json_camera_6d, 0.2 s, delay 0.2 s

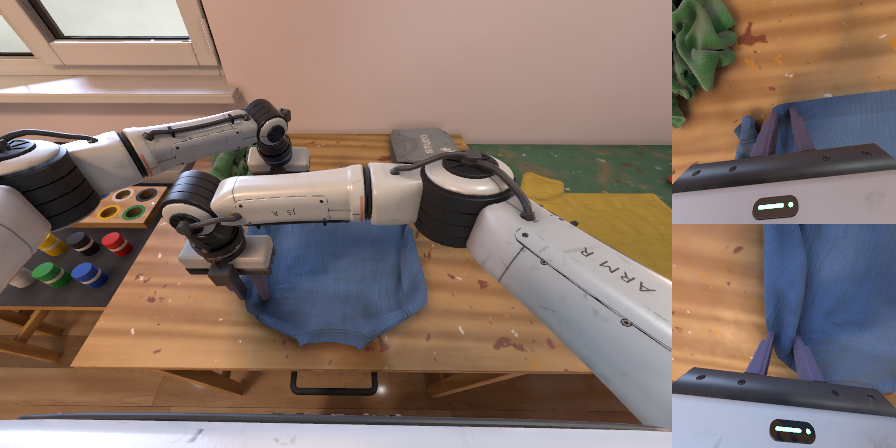R -167 139 494, 0 63 77, 100 0 -1, 35. L -124 -87 676, 1 36 93, 100 0 -1, 22. Base. Camera 1304, 0 -64 -77
{"right": {"position": [-0.167, 0.139, 0.494], "rotation": [0.005, -0.773, 0.634, 1.000, 0.002, -0.005], "gripper": 0.035}, "left": {"position": [-0.124, -0.087, 0.676], "rotation": [0.008, -0.931, 0.364, 1.000, 0.004, -0.010], "gripper": 0.022}, "base": [0.000, 0.000, 0.000]}

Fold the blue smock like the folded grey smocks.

{"right": {"position": [-0.167, 0.141, 0.496], "rotation": [0.005, -0.773, 0.634, 1.000, 0.002, -0.005], "gripper": 0.029}, "left": {"position": [-0.125, -0.085, 0.679], "rotation": [0.010, -0.931, 0.364, 1.000, 0.009, -0.003], "gripper": 0.018}, "base": [0.000, 0.000, 0.000]}
